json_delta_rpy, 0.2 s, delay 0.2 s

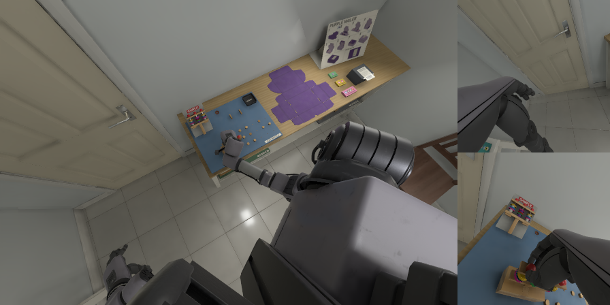R 382 -333 983, -1 1 -100, 73 -68 -1, 10, tips 15 35 124, 22 60 124, 5 59 125, -12 43 56, -28 40 51. L 390 290 1165, 0 0 -100, -100 0 0, 96, tips 15 12 123, 26 -105 124, 5 -106 125, -16 -106 122, -40 -102 103. Base. Camera 187 -45 1861, 16 -27 -95, -86 -51 0

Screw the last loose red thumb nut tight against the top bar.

{"right": {"position": {"x": 0.0, "y": -1.1, "z": -0.1}, "rotation": {"roll": -0.2, "pitch": -0.3, "yaw": -23.5}, "grip": 0.00}}
